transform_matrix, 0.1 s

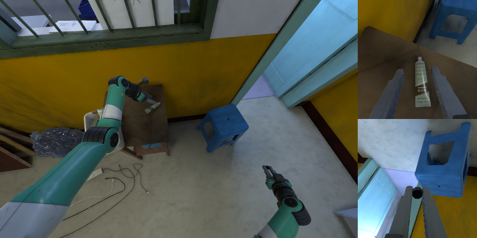R 540 -348 -5, 67 7 -74, -37 89 -26, 16. L 534 394 82, 45 -17 -87, -36 -93 -1, 46. Base. Camera 253 32 684, 38 23 -90, 52 -85 0
right matrix: -0.640 -0.372 0.672 0.540 -0.449 0.891 0.066 -0.348 -0.624 -0.260 -0.737 -0.005; gripper: 0.016
left matrix: 0.814 -0.362 0.454 0.534 -0.321 -0.932 -0.168 0.394 0.484 -0.009 -0.875 0.082; gripper: 0.046
base: 0.000 0.000 0.000

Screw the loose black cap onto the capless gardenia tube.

right matrix: -0.640 -0.372 0.672 0.539 -0.449 0.891 0.066 -0.348 -0.623 -0.260 -0.738 -0.015; gripper: 0.009
left matrix: 0.814 -0.362 0.454 0.534 -0.321 -0.932 -0.167 0.394 0.484 -0.010 -0.875 0.073
